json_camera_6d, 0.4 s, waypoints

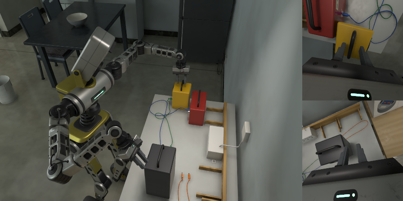R -31 272 1071, 56 74 37, -37 62 -69, 24. L 214 -130 1737, 10 82 57, -96 -7 27, 41. Base. Camera 1274, -3 -75 -66
{"right": {"position": [-0.031, 0.272, 1.071], "rotation": [0.743, -0.250, -0.621, -0.369, 0.621, -0.691], "gripper": 0.024}, "left": {"position": [0.214, -0.130, 1.737], "rotation": [-0.258, 0.574, -0.777, -0.961, -0.066, 0.270], "gripper": 0.041}, "base": [0.000, 0.000, 0.000]}

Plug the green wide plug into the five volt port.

{"right": {"position": [-0.016, 0.246, 1.085], "rotation": [0.722, -0.191, -0.665, -0.412, 0.653, -0.635], "gripper": 0.024}, "left": {"position": [0.201, -0.149, 1.702], "rotation": [-0.193, 0.570, -0.798, -0.971, 0.004, 0.237], "gripper": 0.041}, "base": [0.000, 0.000, 0.000]}
